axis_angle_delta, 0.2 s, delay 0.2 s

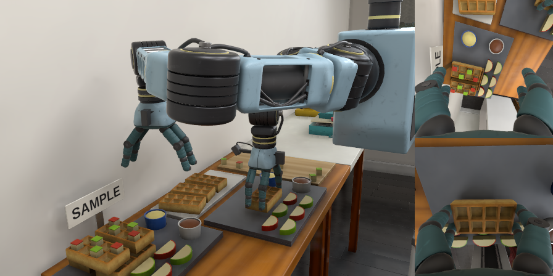R 297 67 908, 0 0 -100, 8 -100 1, 102, tips 19 -59 132, 19 59 132, -19 59 132, -19 -59 132. L 416 329 1061, 0 0 -100, -95 -32 0, 112, tips 19 71 128, 19 -71 128, -19 -71 128, -19 71 128. Base. Camera -127 889 1331, 57 -78 -28, -81 -58 -4

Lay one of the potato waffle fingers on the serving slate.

right position: -0.1 0.1 -0.1; rotation: 0.30 0.46 0.84 0.3; gripper: 8.7; thumb: 0.0 0.3 0.1; index: 0.0 -0.7 0.1; middle: 0.0 -0.6 0.2; ring: 0.0 0.6 0.2
left position: 0.0 0.0 0.0; thumb: 0.0 0.0 -0.1; index: 0.0 0.0 0.0; middle: 0.0 0.0 0.0; ring: 0.0 0.0 -0.1
base: 0.0 0.0 0.0
